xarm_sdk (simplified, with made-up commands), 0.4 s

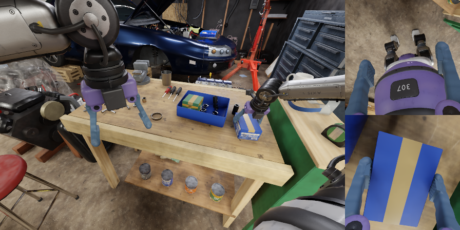R 409 -607 55, 27 -20 -94, -60 -80 0, 93. L 373 -50 270, 0 0 -100, 0 -100 0, 100. Camera 116 -41 491, 70 -37 -61, -47 -88 0
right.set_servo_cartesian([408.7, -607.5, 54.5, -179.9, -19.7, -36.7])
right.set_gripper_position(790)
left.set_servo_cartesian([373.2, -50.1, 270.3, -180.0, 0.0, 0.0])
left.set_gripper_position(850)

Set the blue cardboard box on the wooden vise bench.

right.set_servo_cartesian([408.8, -607.6, 53.4, -179.9, -19.6, -36.7])
right.set_gripper_position(850)
left.set_servo_cartesian([373.3, -50.0, 270.3, -180.0, 0.0, 0.0])
